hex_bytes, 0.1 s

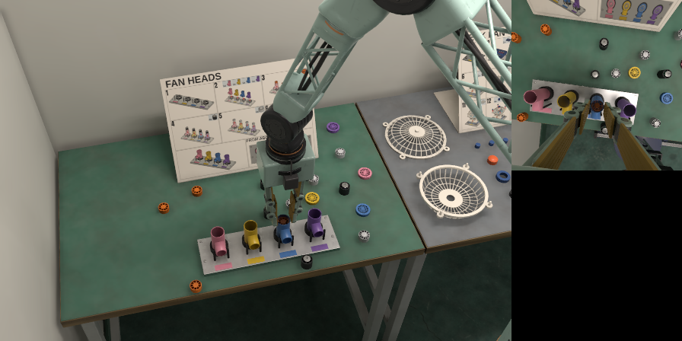R 55 1234 933, 0 100 0, 98 0 22, 36. Base. Camera 2144, -1 75 66, 100 1 0

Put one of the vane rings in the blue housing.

800800800800800800B39800800800
